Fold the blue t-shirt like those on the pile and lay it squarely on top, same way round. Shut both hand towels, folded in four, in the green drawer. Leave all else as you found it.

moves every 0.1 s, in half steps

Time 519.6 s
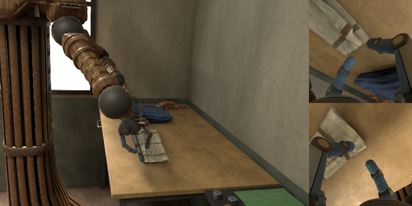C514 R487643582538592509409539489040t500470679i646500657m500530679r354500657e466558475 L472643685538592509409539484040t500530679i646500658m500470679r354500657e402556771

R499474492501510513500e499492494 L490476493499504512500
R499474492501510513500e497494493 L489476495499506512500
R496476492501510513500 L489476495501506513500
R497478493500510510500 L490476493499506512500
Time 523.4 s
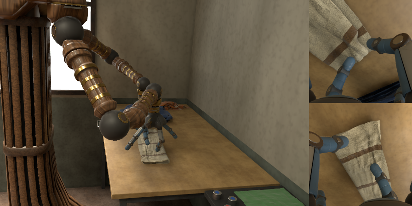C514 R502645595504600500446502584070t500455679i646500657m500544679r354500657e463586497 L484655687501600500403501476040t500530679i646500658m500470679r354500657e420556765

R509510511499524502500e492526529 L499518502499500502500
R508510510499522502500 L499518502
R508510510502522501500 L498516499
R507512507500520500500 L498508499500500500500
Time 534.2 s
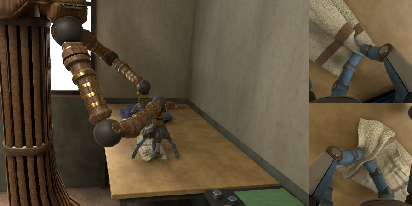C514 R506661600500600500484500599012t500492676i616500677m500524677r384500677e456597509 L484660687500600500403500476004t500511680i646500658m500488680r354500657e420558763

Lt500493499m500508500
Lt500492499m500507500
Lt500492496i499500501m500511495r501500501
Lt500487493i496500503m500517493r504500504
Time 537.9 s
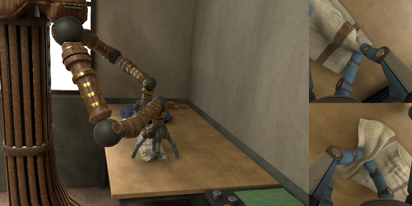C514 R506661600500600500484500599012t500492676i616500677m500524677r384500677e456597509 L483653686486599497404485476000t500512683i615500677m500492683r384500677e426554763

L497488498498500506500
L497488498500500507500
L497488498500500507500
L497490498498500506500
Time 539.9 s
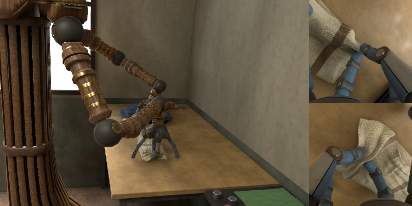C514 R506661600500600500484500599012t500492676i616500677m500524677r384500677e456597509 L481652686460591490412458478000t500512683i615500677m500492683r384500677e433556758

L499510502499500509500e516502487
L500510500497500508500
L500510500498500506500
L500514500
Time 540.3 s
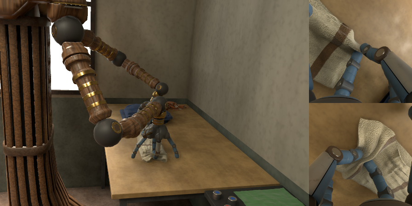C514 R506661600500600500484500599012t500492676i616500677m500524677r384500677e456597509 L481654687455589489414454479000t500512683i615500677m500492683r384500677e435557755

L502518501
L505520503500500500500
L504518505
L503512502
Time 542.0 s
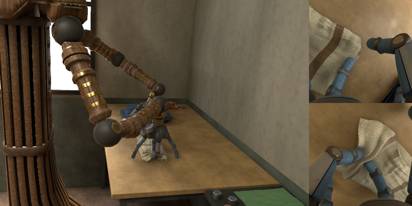C514 R506661600500600500484500599012t500492676i616500677m500524677r384500677e456597509 L475655686455589489414454479042t500530679i646500658m500468679r354500658e432557757

L494480501501500498500m500502500
L504478505502500494500
L508476506501500491500
L509474504502500490500
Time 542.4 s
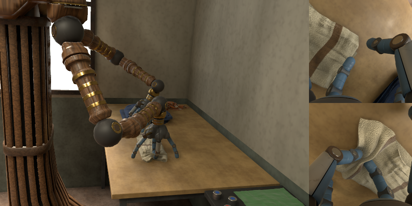C514 R506661600500600500484500599012t500492676i616500677m500524677r384500677e456597509 L476651687459590490412457478040t500530679i646500658m500470679r354500657e430555759

L508472506504500488500
L505470506504500488500
L502468504504500488500e494478515
L500468503504500488500e493474517
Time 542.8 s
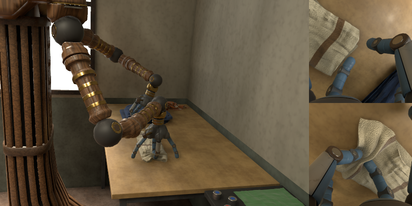C514 R506661600500600500484500599012t500492676i616500677m500524677r384500677e456597509 L478645688466594492409465477040t500530679i646500658m500470679r354500657e428551763

L499468504504500488500
L498468506502500487500
L498466506502500487500
L495468507504500488500
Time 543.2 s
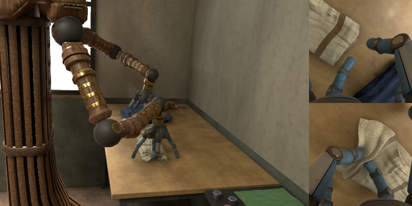C514 R506661600500600500484500599012t500492676i616500677m500524677r384500677e456597509 L478638689476597494406475477040t500530679i646500658m500470679r354500657e424546767

L494470508504500488500
L494470508502500490500
L493470507502500490500
L493474507502500490500
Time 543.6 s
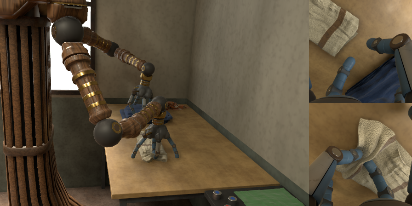C514 R506661600500600500484500599012t500492676i616500677m500524677r384500677e456597509 L478631691486599497404485476040t500530679i646500658m500470679r354500657e420542770

L493476507502500490500
L494480505503500492500
L496488502
hold
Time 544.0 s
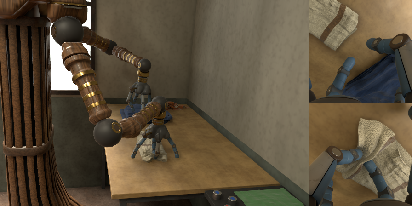C514 R506661600500600500484500599012t500492676i616500677m500524677r384500677e456597509 L477627693491600498403491476040t500530679i646500658m500470679r354500657e417540772

L498498499500500500500
hold
L500500497
L497506493e507500497
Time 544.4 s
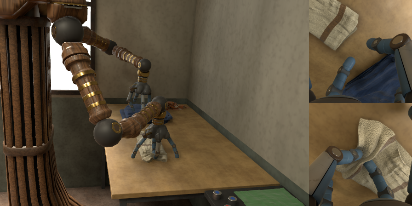C514 R506661600500600500484500599012t500492676i616500677m500524677r384500677e456597509 L477627693491600498403491476040t500530679i646500658m500470679r354500657e417540772

L498514489500500497500e508502496
L498518486501500496500e505514493
L496518485e506518492
L498520486501500498500e507516493
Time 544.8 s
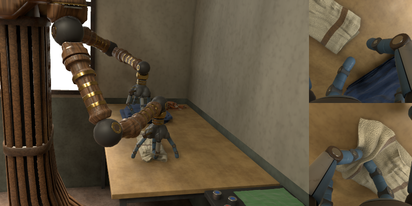C514 R506661600500600500484500599012t500492676i616500677m500524677r384500677e456597509 L477631690493600498403493476040t500530679i646500658m500470679r354500657e418542771

L498522486501500496500e506516492
L496524485
L496524485500500497500
L498524486501500496500
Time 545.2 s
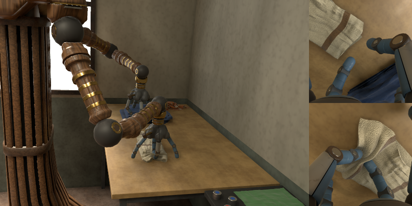C514 R506661600500600500484500599012t500492676i616500677m500524677r384500677e456598509 L476637687495600499403495476040t500530679i646500658m500470679r354500657e418546770

L498526486
L498526486501500496500
L498526489
L499528492501500496500
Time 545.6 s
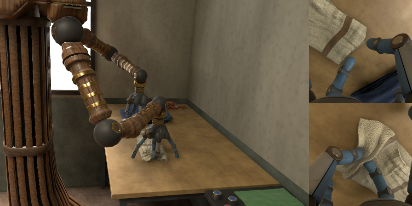C514 R506661600500600500484500599012t500492676i616500677m500524677r384500677e456598509 L476643685498600499403498476040t500530679i646500658m500470679r354500657e418550768

L499528492
L497526493501500496500e503512492
L499528494
L499526494
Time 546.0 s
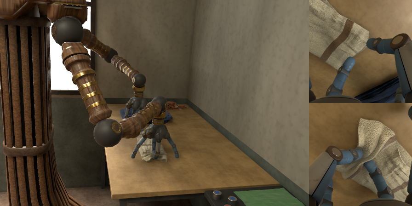C514 R506661600500600500484500599012t500492676i616500677m500524677r384500677e456598509 L477650683500600500403500476040t500530679i646500658m500470679r354500657e418553767

L498526496
L498526496
L500524497
L500522497
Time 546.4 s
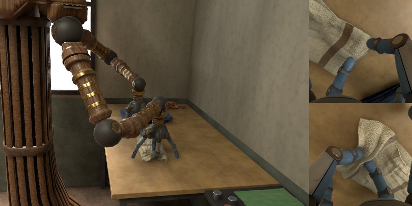C514 R506661600500600500484500599012t500492676i616500677m500524677r384500677e456598509 L477655683500600500403500476040t500530679i646500658m500470679r354500657e418557765

L498522499
L498522499
L498518499
L500510497
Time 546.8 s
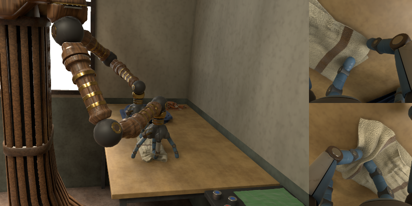C514 R506661600500600500484500599012t500492676i616500677m500524677r384500677e456598509 L476660683500600499403500476040t500530679i646500658m500470679r354500657e418559764

hold
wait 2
Lt500495500m500504500
hold
Lt500495500m500505500
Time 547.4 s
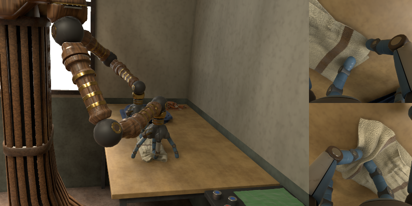C514 R506661600500600500484500599012t500492676i616500677m500524677r384500677e456598509 L477660683500600500403500476034t500526679i646500658m500472679r354500657e418560764

Lt500495500m500505500
Lt500495500m500505500
Lt500495500m500505500
Lt500495500m500505500
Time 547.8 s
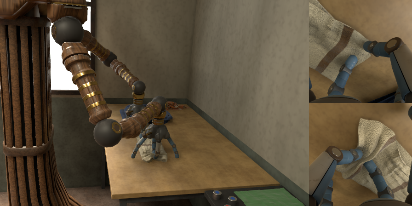C514 R506661600500600500484500599012t500492676i616500677m500524677r384500677e456598509 L477660683500600500403500476025t500521679i646500658m500477679r354500657e418560764

Lt500495500m500505500
Lt500495500m500506500
Lt500495500m500506500
Lt500495500m500506500
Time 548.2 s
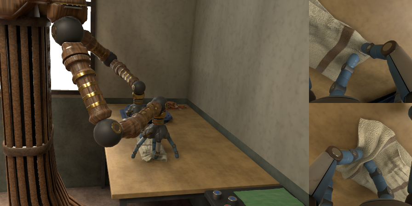C514 R506661600500600500484500599012t500492676i616500677m500524677r384500677e456598509 L477660683500600500403500476012t500515679i646500658m500482680r354500657e418560764

Lt500495500m500507499
Lt500495500m500507499
Lt500494500m500508499
Lt500494499m500507499
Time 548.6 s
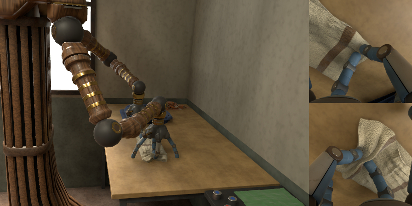C514 R506661600500600500484500599012t500492676i616500677m500524677r384500677e456598509 L477660683500600500403500476004t500511680i646500658m500487680r354500657e418560764

Lt500492500m500510500
Lt500494497m500508496
Lt500489494i497500502m500515492r504500503
Lt500485492i493500506m500520490r507500506
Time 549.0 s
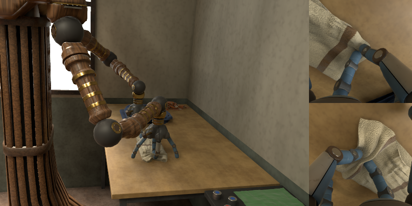C514 R506661600500600500484500599012t500492676i616500677m500524677r384500677e456598509 L477660683500600500403500476001t500509682i645500658m500489682r355500658e418560764

Li492500507m500521490r508500506
Lt500485493i492500506r508500506
Li492500506r508500506
Li492500506r508500505
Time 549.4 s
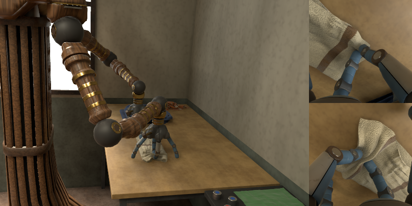C514 R506661600500600500484500599012t500492676i616500677m500524677r384500677e456598509 L477660683500600500403500476000t500508682i635500666m500489683r364500666e418559764

Li492500505r508500505
Li492500505r508500505
Li495500503r508500505
Li494500503r508500505
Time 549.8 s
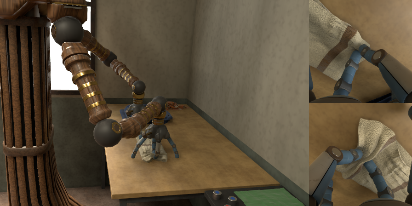C514 R506661600500600500484500599012t500492676i616500677m500524677r384500677e456598509 L477660683500600500403500476000t500508682i627500672m500489683r373500671e418559764

Li494500503r509500504
Lr507500503
Li495500502r506500503
Li495500502
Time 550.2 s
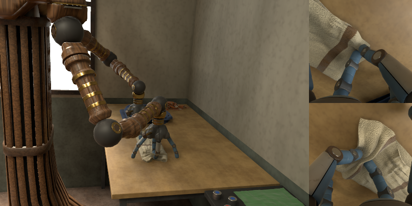C514 R506661600500600500484500599012t500492676i616500677m500524677r384500677e456598509 L477660683500600500403500476000t500508682i621500675m500489683r383500676e418559764

Li495500502
Lr501500500
hold
hold
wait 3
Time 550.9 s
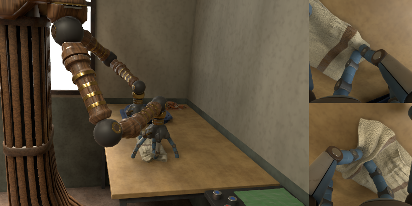C514 R506661600500600500484500599012t500492676i616500677m500524677r384500677e456598509 L477660683500600500403500476000t500508682i616500677m500489683r385500677e418559764

L500494503e507490500
L502484504
L504482505502500501500
L505482506
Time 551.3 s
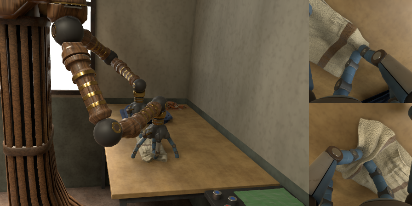C514 R506661600500600500484500599012t500492676i616500677m500524677r384500677e456597509 L478657684500600500403500476000t500508682i616500677m500489683r385500677e419557764

L508482506499500504500
L508484506497500508500
L510486507498500510500
L509486509498500510500
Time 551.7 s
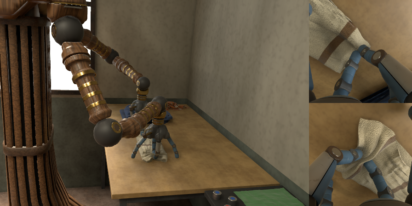C514 R506661600500600500484500599012t500492676i616500677m500524677r384500677e456597509 L480653685494600499403493476000t500507682i616500677m500489683r385500677e421555765

L510488507499500509500
L510490507499500509500
L510492507499500509500
L510492507499500509500
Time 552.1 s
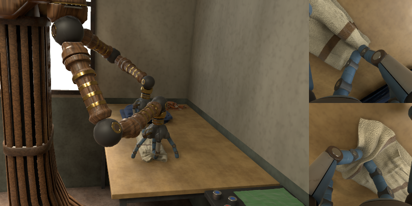C514 R506661600500600500484500599012t500492676i616500677m500524677r384500677e456597509 L482651687487599497404487476000t500507682i616500677m500489683r385500677e424553764

L508496506497500508500
L507498505498500506500
L504498501
hold
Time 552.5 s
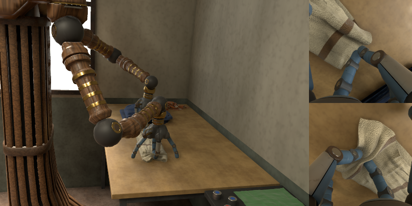C514 R506661600500600500484500599012t500492676i616500677m500524677r384500677e456597509 L483651688483599496404483476000t500505681i616500677m500491683r385500677e426553763

L498498499
Lt500501498i505500498m500503496r494500497
Li516500492r483500491
Li521500488r478500488
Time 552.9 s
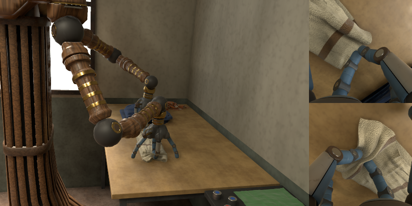C514 R506661600500600500484500599012t500492676i616500677m500524677r384500677e456597509 L483651688483599496404483476000t500507679i626500673m500490681r375500672e426553763

Lt500497498i519500487m500507496r480500488
Lt500496498i509500494m500508496r491500494
Lt500497498i503500497m500507496
Lt500498499i501500499m500506497r498500498
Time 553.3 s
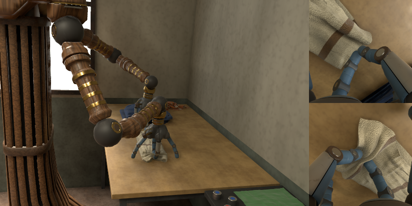C514 R506661600500600500484500599012t500492676i616500677m500524677r384500677e456597509 L483651688483599496404483476000t500506679i639500664m500491681r362500664e426553763

Li503500498r498500498
Lt500498499m500506497r499500499
hold
L498496499t500501499i505500496m500503497r499500500
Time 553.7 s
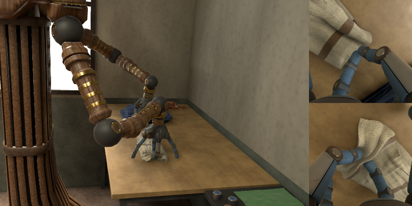C514 R506661600500600500484500599012t500492676i616500677m500524677r384500677e456597509 L483651688483599496404483476000t500507679i641500662m500491681r360500663e426553763

L497492498500500497500t500511501i504500496m500492499r497500498
L497490498501500496500t500519501i505500496m500480499r495500496
L497490498t500522501m500477499r495500496
L496490495501500496500t500517499
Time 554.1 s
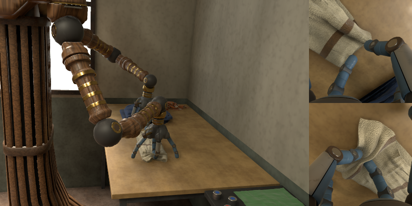C514 R506661600500600500484500599012t500492676i616500677m500524677r384500677e456597509 L483649688486599496404485476033t500527680i645500658m500474679r355500658e425552764

L496490495502500494500t500509499i501500499e502492504
L496492495
L495492494501500496500
L495492494502500494500
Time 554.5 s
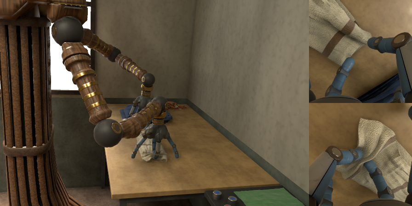C514 R506661600500600500484500599012t500492676i616500677m500524677r384500677e456598509 L482648687490599497403489476045t500532679i646500658m500468679r355500659e424551765

L495494494502500494500r498500498
L494496491501500496500
L494498491501500496500
L492500490502500494500
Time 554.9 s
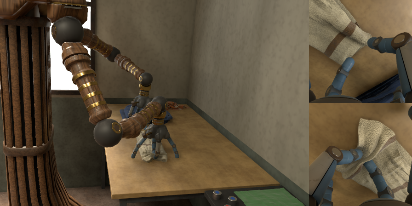C514 R506661600500600500484500599012t500492676i616500677m500524677r384500677e456598509 L482647685493600498403493476045t500532679i646500658m500467679r356500659e423551765

L491502489502500494500
L489504488502500494500
L491504489502500494500
L492506490502500494500
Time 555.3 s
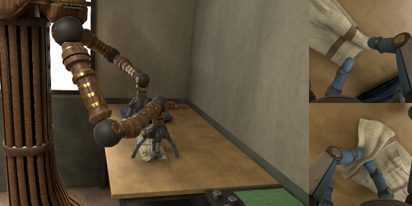C514 R506661600500600500484500599012t500492676i616500677m500524677r384500677e456598509 L480648683498600500403498476045t500532679i646500658m500467679r356500659e422553765

L495506494501500496500
L497508498500500497500
L497510500
L498512499
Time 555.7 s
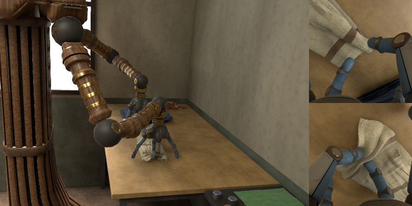C514 R506661600500600500484500599012t500492676i616500677m500524677r384500677e456598509 L480650683500600500403500476045t500532679i646500658m500467679r356500659e421554765

L498512499
L498512499
L498514499
L498514499
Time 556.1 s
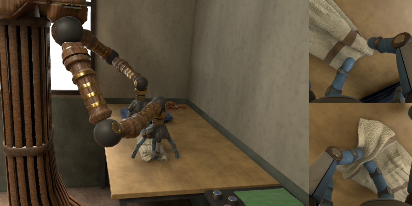C514 R506661600500600500484500599012t500492676i616500677m500524677r384500677e456598509 L480654682500600500403500476045t500532679i646500658m500467679r356500659e421556764

L498514499
L498514499e505502496
L498516499
L500512500
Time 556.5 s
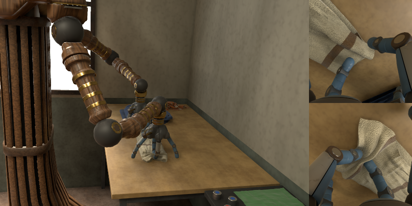C514 R506661600500600500484500599012t500492676i616500677m500524677r384500677e456598509 L480657682500600500403500476045t500532679i646500658m500467679r356500659e421557764

hold
hold
hold
L496494502t500495500m500504500r498500498
L497490505
